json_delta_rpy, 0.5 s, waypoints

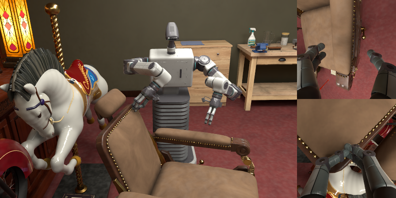R 805 -230 1059, 32 -66 -68, 64 -37 67, 0, tips 0 -2 142, 12 3 147, -12 4 147. L 706 205 924, 31 -30 -90, -87 28 -40, 101, tips 0 60 146, 12 -59 147, -12 -59 147. Camera 2113 -94 1648, -93 -4 -38, -4 100 -3

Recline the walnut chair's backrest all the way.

{"right": {"position": {"x": -3.0, "y": -9.9, "z": -7.5}, "rotation": {"roll": 0.1, "pitch": 0.1, "yaw": 0.0}, "thumb": {"thumb_x": 0.0, "thumb_y": -1.3, "thumb_z": 1.4}, "index": {"index_x": 0.0, "index_y": -4.1, "index_z": -1.8}, "middle": {"middle_x": 0.0, "middle_y": -6.0, "middle_z": -2.6}}, "left": {"position": {"x": -1.3, "y": 4.8, "z": -0.4}, "thumb": {"thumb_x": 0.0, "thumb_y": 0.2, "thumb_z": 0.0}, "index": {"index_x": 0.0, "index_y": -0.4, "index_z": -0.1}, "middle": {"middle_x": 0.0, "middle_y": -0.9, "middle_z": -0.1}}}
